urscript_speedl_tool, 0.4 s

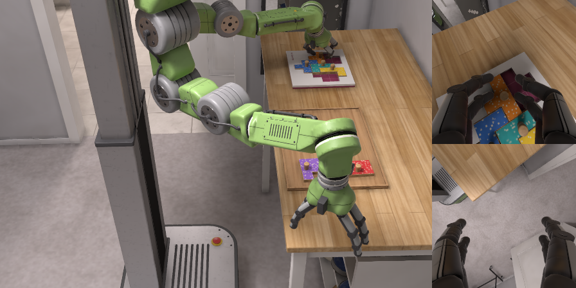R 206 855 743, 4 100 0, 82 -3 -57, 126, tips 18 -74 147, 18 74 147, -18 74 147, -18 -74 147. L 361 978 1747, 30 81 50, 85 2 -53, 36, tips 18 26 147, 18 -26 147, -18 -26 147, -18 27 146. Base. Camera 1923, -3 63 78, 100 4 0

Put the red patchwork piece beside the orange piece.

speedl(in_tool([0.000, 0.000, 0.000, 0.00, 0.00, 0.00]), a=5) # right
rq_move(0) # right
set_thumb([0.000, 0.000, 0.000]) # right
set_index([0.000, 0.000, 0.000]) # right
set_middle([0.000, 0.000, 0.000]) # right
set_ring([0.000, 0.000, 0.000]) # right
speedl(in_tool([0.030, 0.004, -0.050, 0.00, 0.00, 0.01]), a=5) # left
rq_move(180) # left
set_thumb([0.000, 0.000, 0.000]) # left
set_index([0.000, 0.000, 0.000]) # left
set_middle([0.000, 0.000, 0.000]) # left
set_ring([0.000, -0.003, 0.001]) # left
set_base([0.000, 0.000, 0.000])
